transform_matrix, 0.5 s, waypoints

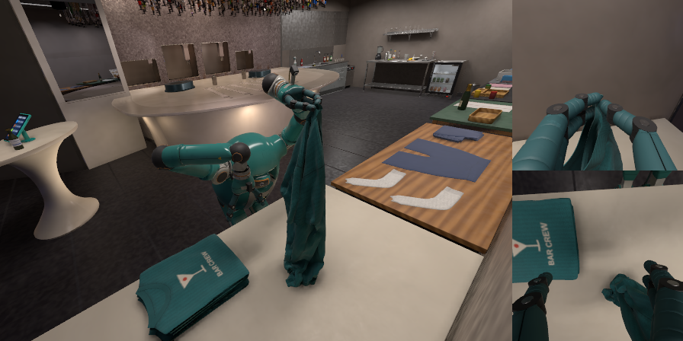R 403 -308 239, 0 0 -100, 0 100 0, 126, tips 0 -75 146, 12 74 147, -12 74 147. L 586 -168 625, 96 -22 -15, -22 -98 0, 0, tips 0 10 146, 12 -3 146, -12 -7 147. Base. Camera 994 -688 788, -70 52 -48, 62 78 -6
right matrix: -1.000 0.000 0.001 0.403 0.000 1.000 0.000 -0.308 -0.001 0.000 -1.000 0.239; gripper: 0.126; thumb: 0.000 -0.075 0.146; index: 0.012 0.074 0.147; middle: -0.012 0.074 0.147
left matrix: 0.145 -0.220 0.965 0.586 -0.031 -0.976 -0.218 -0.168 0.989 0.002 -0.149 0.625; gripper: 0.000; thumb: 0.000 0.010 0.146; index: 0.012 -0.003 0.146; middle: -0.012 -0.007 0.147
base: 0.000 0.000 0.000

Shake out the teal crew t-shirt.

left matrix: 0.380 -0.160 0.911 0.587 -0.053 -0.987 -0.151 -0.156 0.923 0.010 -0.384 0.523; thumb: 0.000 -0.018 0.129; index: 0.012 0.016 0.135; middle: -0.012 0.017 0.135
